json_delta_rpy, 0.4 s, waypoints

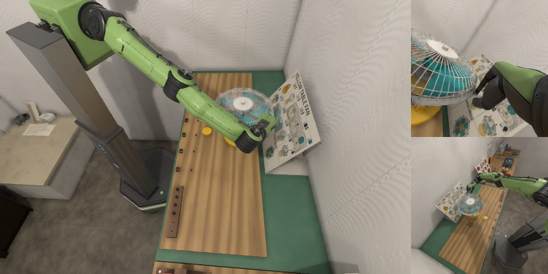R 215 -745 210, 42 -3 -91, 91 -4 42, 10, tips 15 29 124, 15 65 125, 7 43 74, -10 40 66. Base. Camera -347 -897 887, 47 39 -79, 57 -82 -7

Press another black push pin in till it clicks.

{"arm": {"position": {"x": 1.4, "y": -0.7, "z": -3.6}, "rotation": {"roll": 0.2, "pitch": 0.1, "yaw": -1.3}, "grip": 0.00, "thumb": {"thumb_x": 0.7, "thumb_y": -0.8, "thumb_z": -0.2}, "index": {"index_x": 2.3, "index_y": -14.7, "index_z": -3.9}, "middle": {"middle_x": -0.1, "middle_y": 0.0, "middle_z": 0.1}, "ring": {"ring_x": 0.0, "ring_y": 0.2, "ring_z": -1.0}}, "base": {"forward": 0.1, "left": 0.0, "turn_left": 0.1}}
